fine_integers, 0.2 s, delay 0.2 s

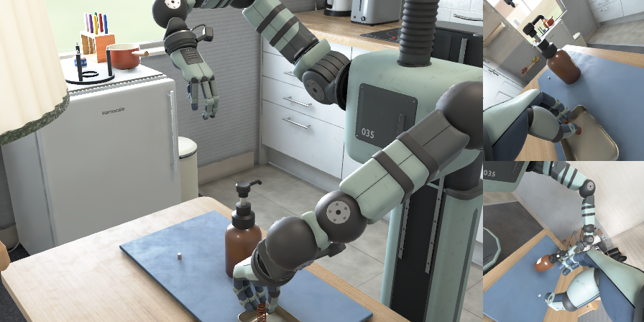R 449 -192 1081, 0 1 -100, 10 100 1, 44, tips 12 11 104, 20 67 105, 5 67 106, -8 34 55. L 545 118 856, -13 0 -99, 0 100 0, 8, tips 13 -25 105, 18 -46 106, 3 -46 106, -10 -46 102. Base. Camera 1004 659 1417, -56 -73 -40, -79 61 0
44913,-19208,108084,1546,31340,153,4358,1241,1110,10407,2000,6717,10517,519,6739,10557,-805,3366,5520,54530,11759,85577,68,-30139,-23,843,1289,-2530,10475,1791,-4634,10551,280,-4632,10616,-1048,-4601,10240,0,0,0

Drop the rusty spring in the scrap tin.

44904,-19200,108088,1546,31342,142,4385,1187,1116,10469,1996,6726,10515,523,6753,10558,-807,3375,5472,54534,11765,85564,69,-30137,-20,0,1396,-3680,10180,1693,-4102,10359,383,-4193,10447,-1050,-3951,10245,-3,-15,1
